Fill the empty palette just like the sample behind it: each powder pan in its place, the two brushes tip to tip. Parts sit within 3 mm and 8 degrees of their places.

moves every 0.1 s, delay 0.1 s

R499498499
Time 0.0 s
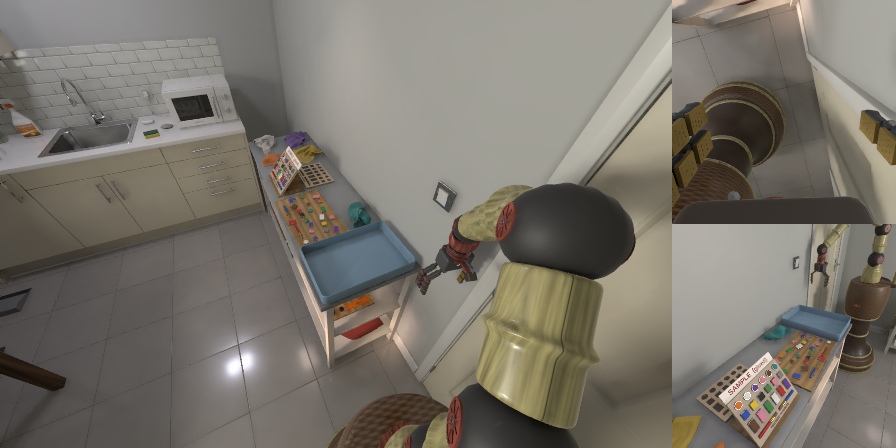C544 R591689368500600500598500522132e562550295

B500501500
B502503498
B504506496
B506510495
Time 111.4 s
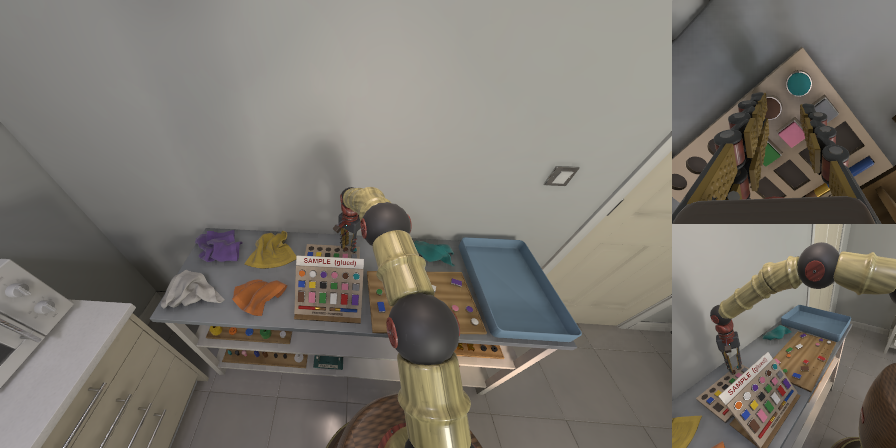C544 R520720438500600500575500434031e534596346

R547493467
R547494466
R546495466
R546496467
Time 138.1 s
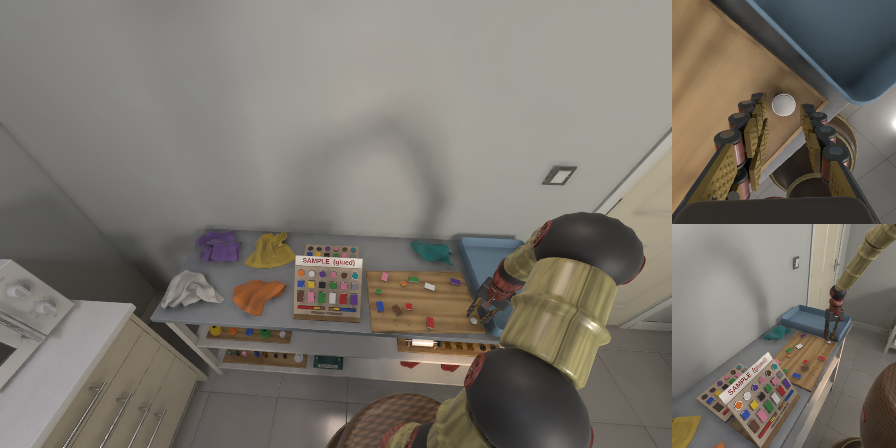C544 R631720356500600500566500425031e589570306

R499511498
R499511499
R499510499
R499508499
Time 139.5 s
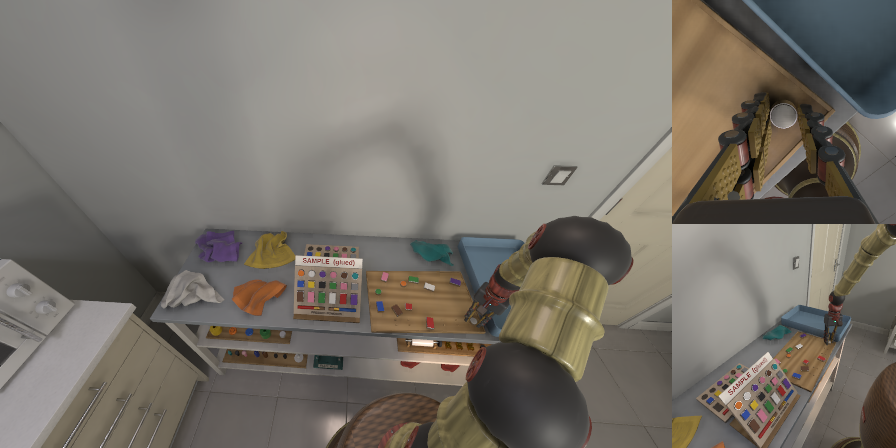C544 R631728356500600500566500425025e591574308

hold
R499498499500500500495
R499492499
R500482499
R494478502
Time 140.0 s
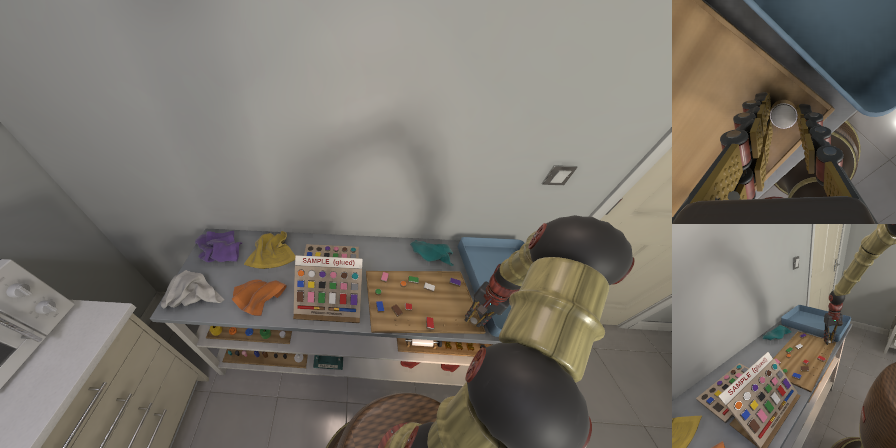C544 R631726356500600500566500425024e591573308

R482484509
R468492517500499500500
R459494524
R453494527500498500500
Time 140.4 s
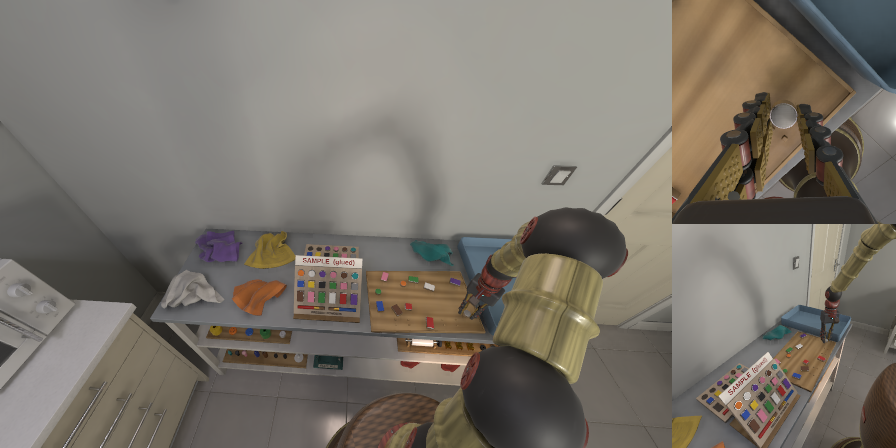C544 R620721363501600500566500425024e583569309

R451495527
R451495527500499501500
R452496527501499501500
R452496528501499501500
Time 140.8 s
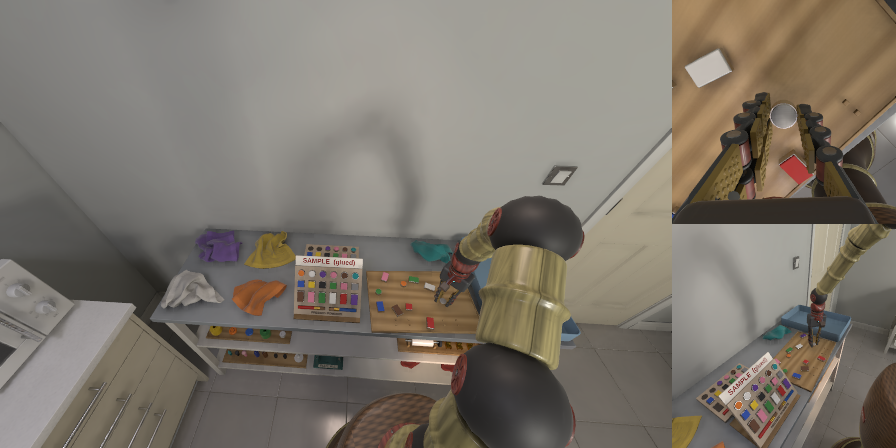C544 R600719375501600500568499426024e572568315

R452497528501499501500
R452497528
R452497528500498501500
R452497528
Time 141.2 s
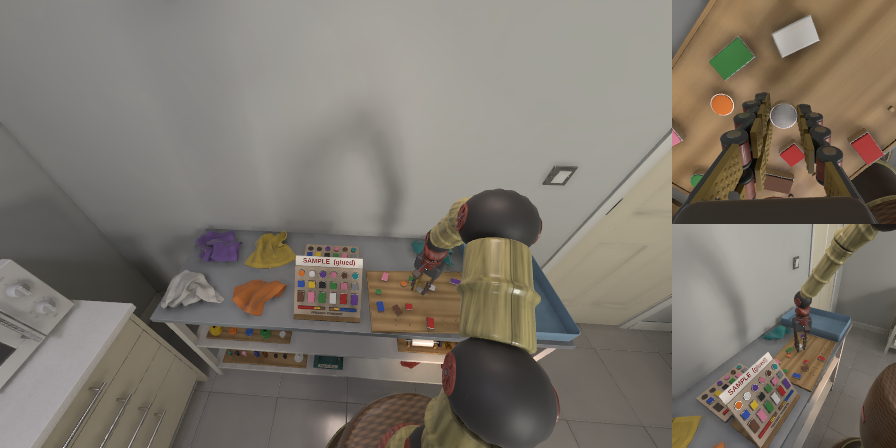C544 R580718387501600499569499428024e562570320

R451498528501499501500
R451498527501499501500
R452498528501498501500
R452498528
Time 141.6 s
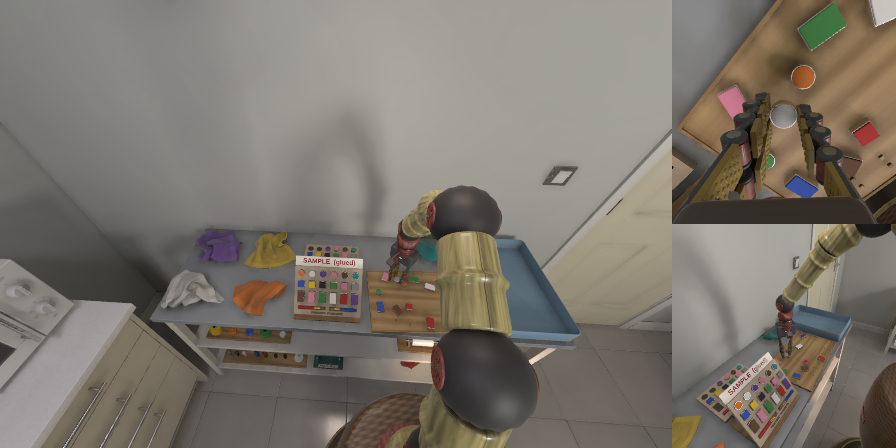C544 R560718399501600500570499429024e552573327

R452499527
R452498528501499501500
R452498528501498501500
R452499528
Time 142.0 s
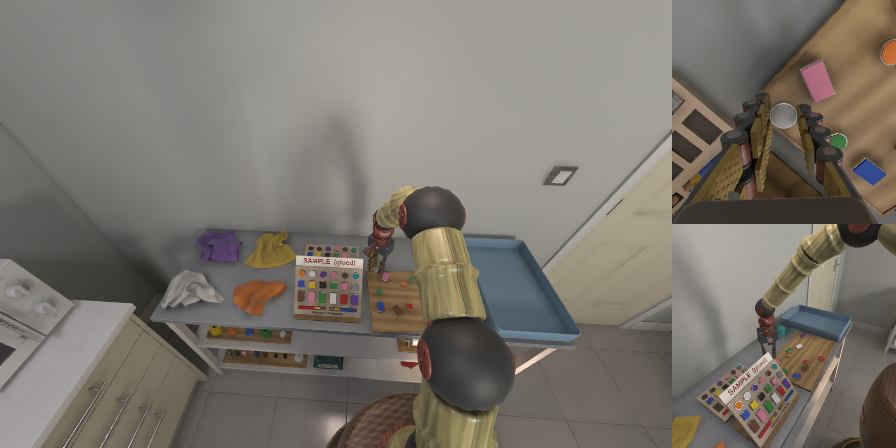C544 R540718411500600500572499430024e542578333

R453500528
R453500527500499501500
R453500527501498501500
R453500528501498500500
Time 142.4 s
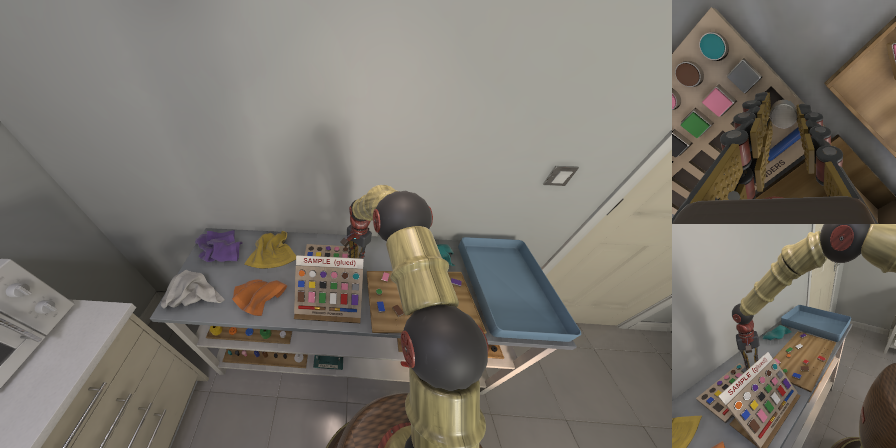C544 R520719423500600499573499432024e532586339

R453501528
R453501528501499501500
R453501527501499501500
R455501526501499501500
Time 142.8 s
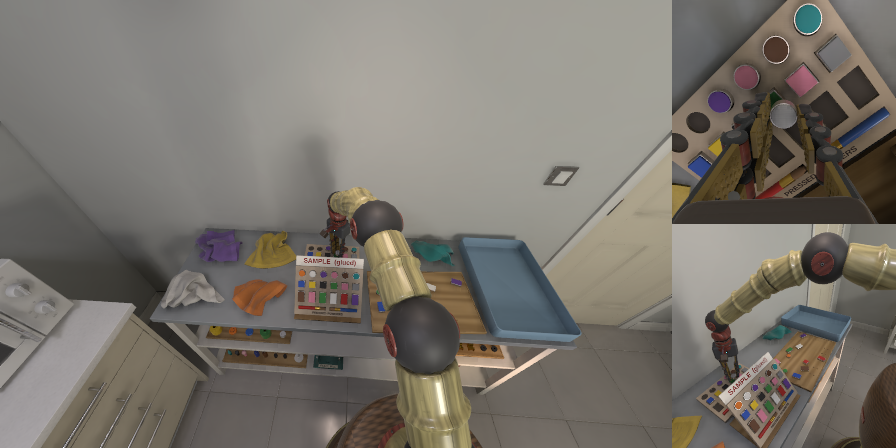C544 R500720435501600499574499433024e522598346

R458502525501499501500
R465503521501499501500
R474503515
R486502508
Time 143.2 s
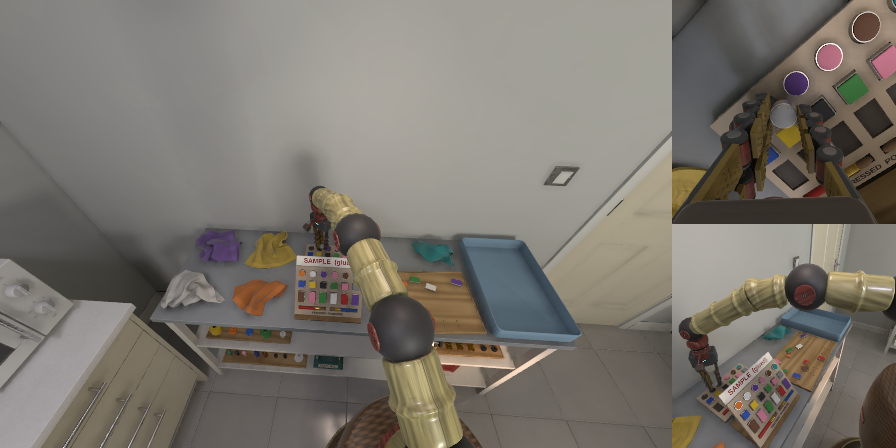C544 R485722444501600499575499434024e514612350

R495500502
R500498500
hold
R502498499500499500500
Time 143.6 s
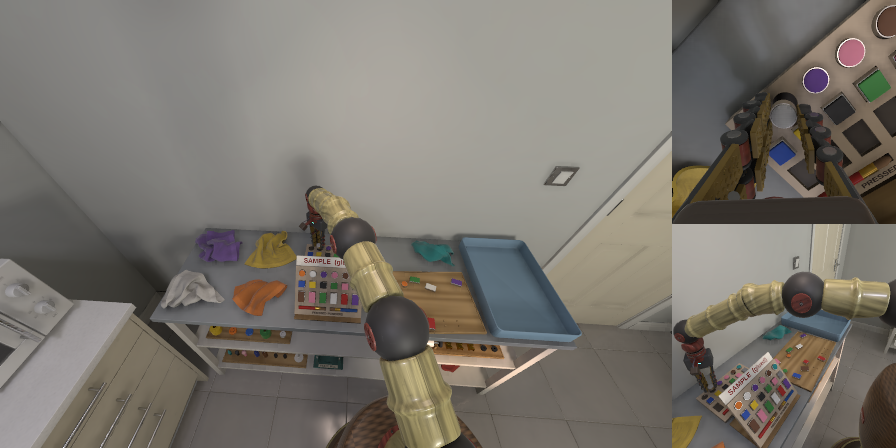C544 R483722445500600500575500434024e513614351

hold
hold
R501504498
R502510497
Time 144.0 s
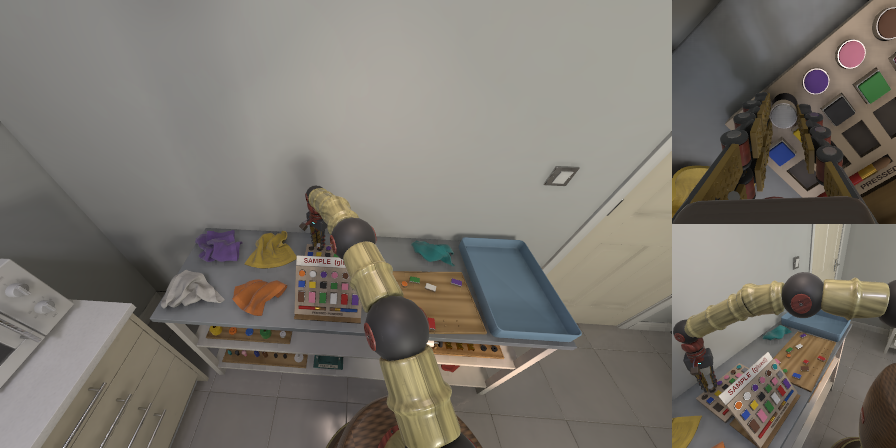C544 R483723445500600500575500434024e513615351

R502512497
R502508499
R501503499
hold
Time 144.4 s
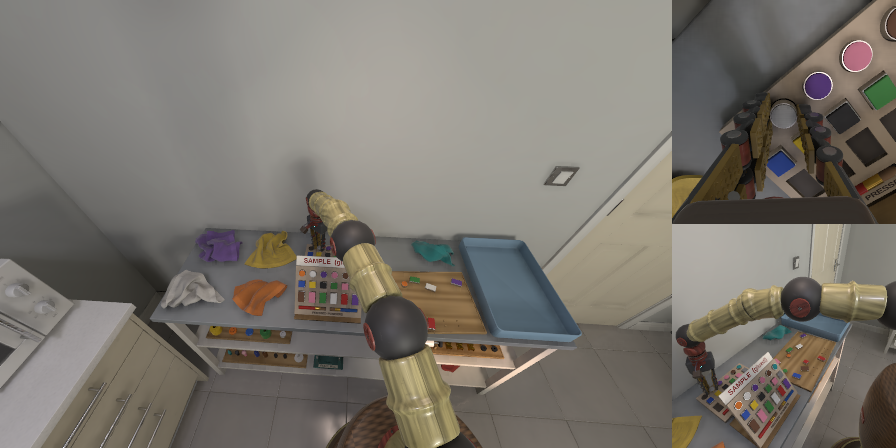C544 R483727445500600500575500434024e513617351

hold
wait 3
R503498498
hold
hold
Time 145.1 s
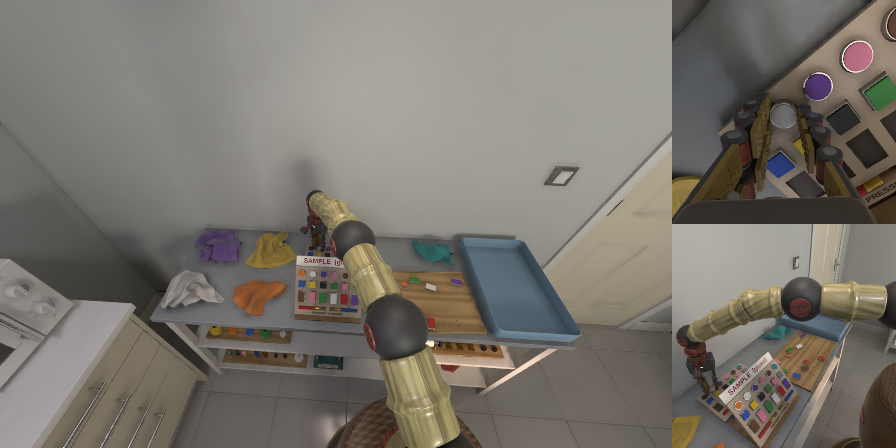C544 R484727445500600500575500434024e514617351

R502498498
hold
R502498498500500500510
R502498498500500500507
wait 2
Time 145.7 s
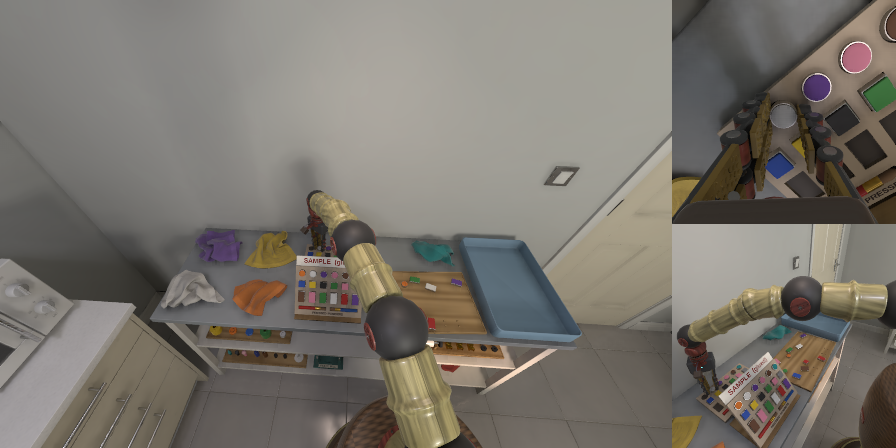C544 R484727445500600500575500434026e514616351

hold
hold
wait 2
R501488498
R503478497
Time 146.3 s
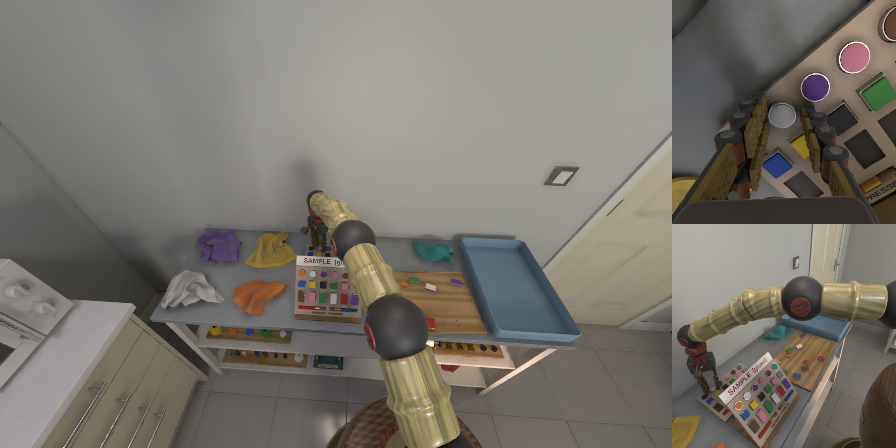C544 R484727445500600500575500434031e514616351

R513476492
R526485484
R539490479
R547491476
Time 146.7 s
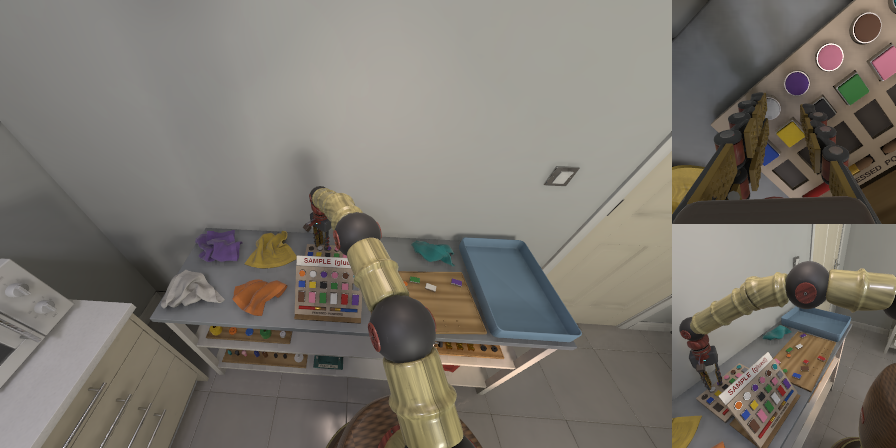C544 R489720441500600500575500434031e517607349

R550492473
R550494473
R549495473
R549496473
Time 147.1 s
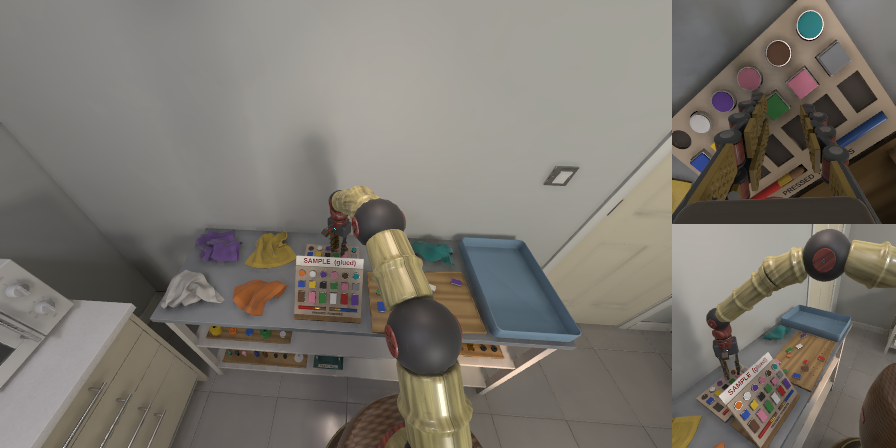C544 R508718431500600501575501434031e527592343

R549496473
R550496473
R550497473
R550498473
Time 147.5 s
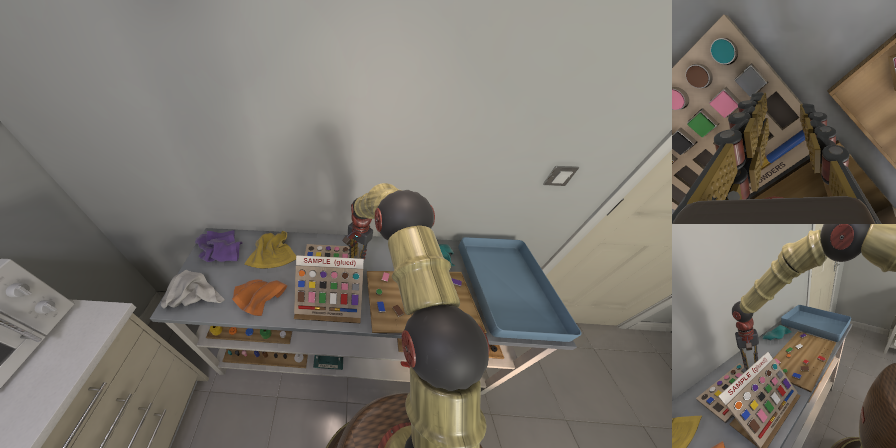C544 R529717420500600501575501434031e537583337

R549499473
R549500473
R549500474
R548501473
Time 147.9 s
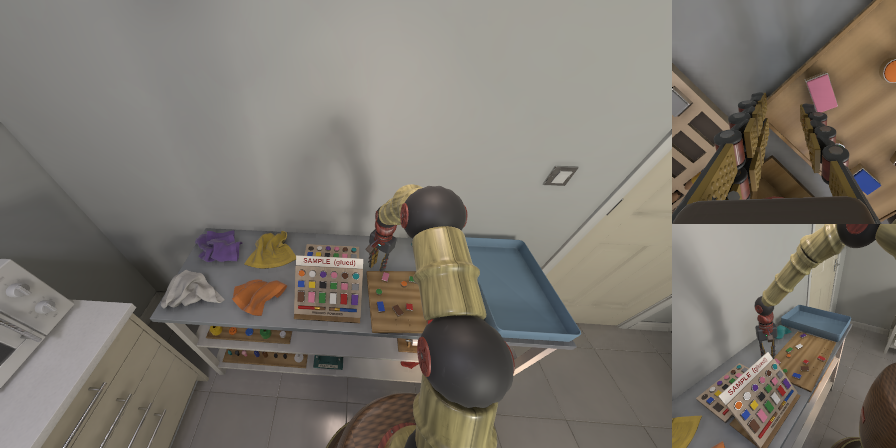C544 R552717408499600501575501434031e550575330

R546502475
R542503477
R532504482
R522504487
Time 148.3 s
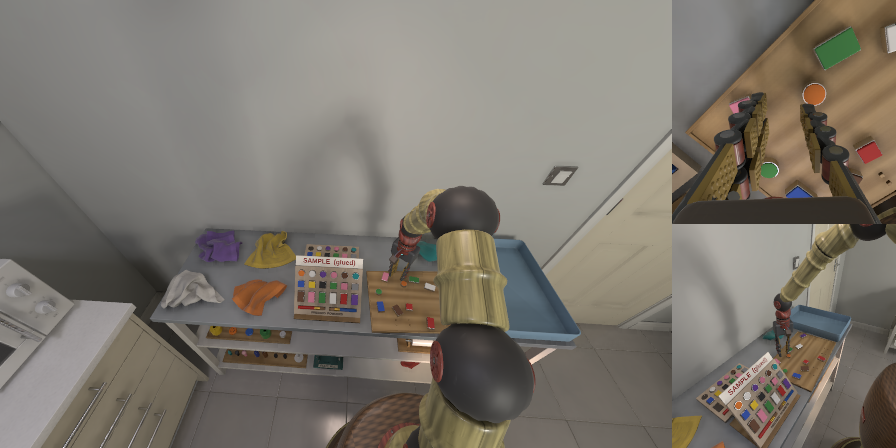C544 R570719399499600501575501434031e559573326

R511502492
hold
hold
hold
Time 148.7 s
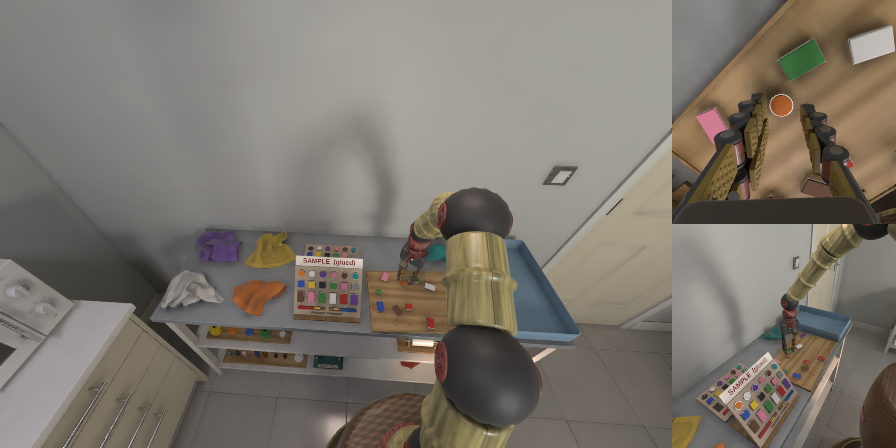C544 R574720396500600500575500434031e560574326

hold
hold
R499498500
R498498500
hold
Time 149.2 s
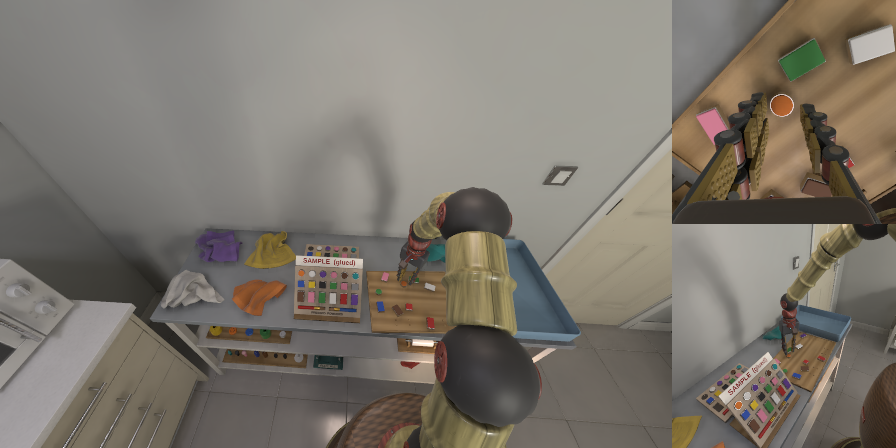C544 R574720396500600500575500434031e560574326

hold
hold
R499503499500500500503
R499508500
R499512500
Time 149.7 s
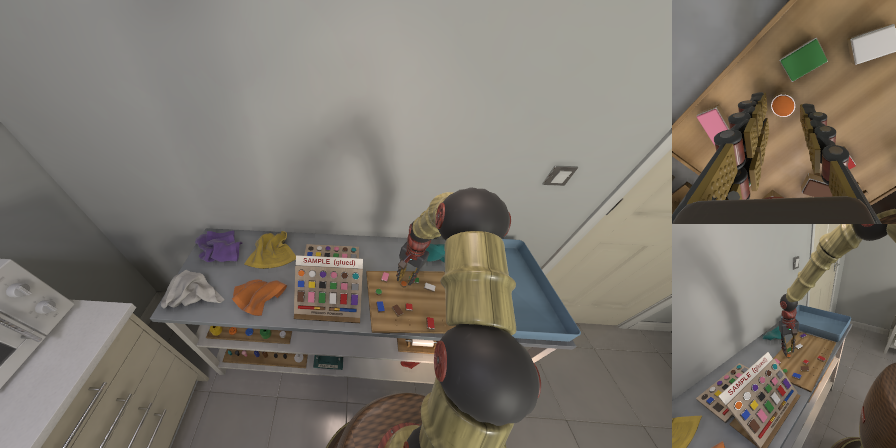C544 R574722397500600500575500434032e560575327

R499511500
R499509498
R500508498
hold
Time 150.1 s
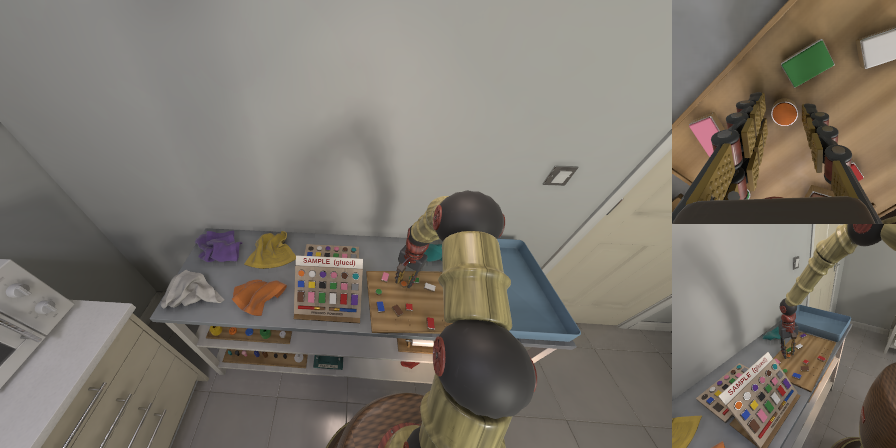C544 R574727396500600500575500434034e560578329

R499501499
hold
R499498499
R500497499500500500486
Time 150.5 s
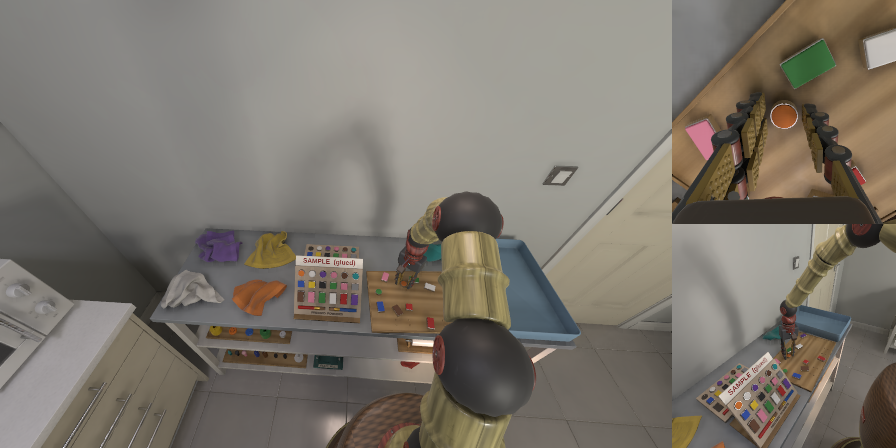C544 R574728397500600500575500434034e560578329

hold
hold
hold
hold
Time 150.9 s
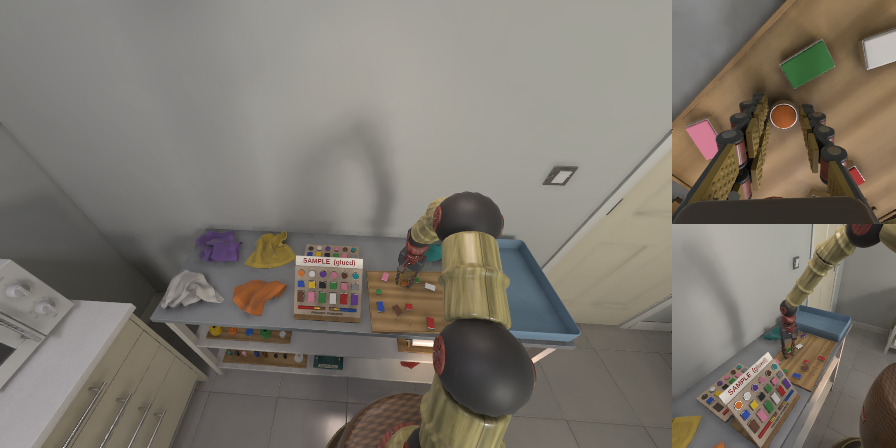C544 R574728397500600500575500434025e560578329

hold
R499497499
R499488499500500500495
R497479500
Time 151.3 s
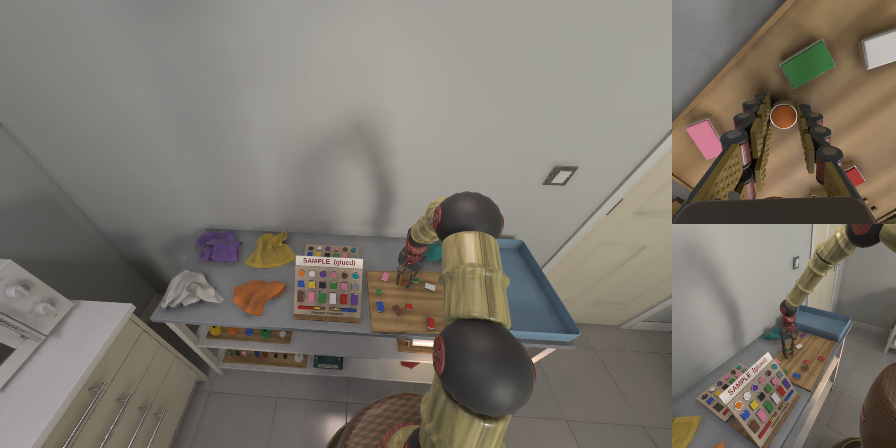C544 R574727396500600500575500434024e560578329

R487479504
R475486510
R462492518
R454494522
